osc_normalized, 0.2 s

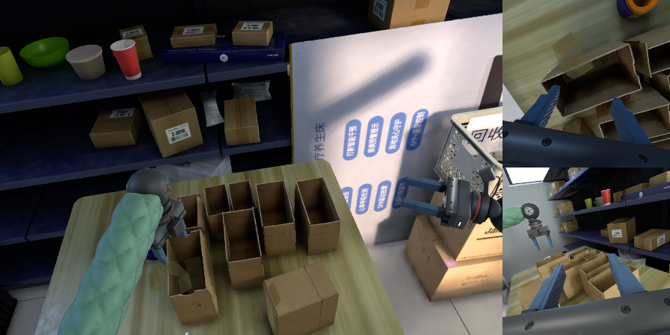R 618 267 340, 26 97 0, 97 -26 0, 61. L 481 821 252, 0 0 -100, 96 -29 0, 73. Camera 25 492 979, 70 17 -69, 15 -99 -9

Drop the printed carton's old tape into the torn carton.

[0.000, 0.000, 0.000, 0.000, 0.000, 0.000, -0.11, -0.008, 0.007, -0.033, -0.004, 0.004, 0.226, -0.32]
